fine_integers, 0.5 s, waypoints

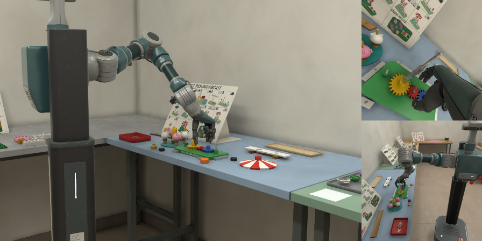R 57 -590 61, -1 -2 -100, 23 -97 1, 56, tips 15 11 125, 24 82 126, 6 82 125, -10 40 66, -22 39 60. Base. Camera -1556 307 424, 89 -44 -15, -44 -90 0
5667,-58984,6145,31069,3594,-233,5601,1492,1114,12478,2398,8195,12563,612,8236,12516,-980,4026,6601,-2163,3862,5957,0,0,0

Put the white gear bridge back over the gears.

-4363,-76281,5792,31140,3624,91,5650,1475,1124,12481,2397,8205,12564,658,8276,12516,-987,4051,6557,-2144,3863,5962,-6,10,-5
